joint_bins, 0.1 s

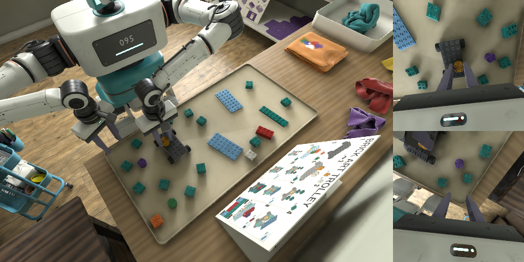R joints 108 59 -102 138 -81 86 -127, 301 -208 95, 0 0 -100, 42 -91 0, 48. L joints 106 4 -107 98 105 -73 92, 376 -41 61, 0 0 -100, 6 -100 0, 30. Torso joints 259. Base. Camera 804 -149 761, -47 27 -84, 56 83 -5

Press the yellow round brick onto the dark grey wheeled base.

128 128 128 128 128 128 128 95 127 128 127 128 127 129 128 1 128 128 128 128
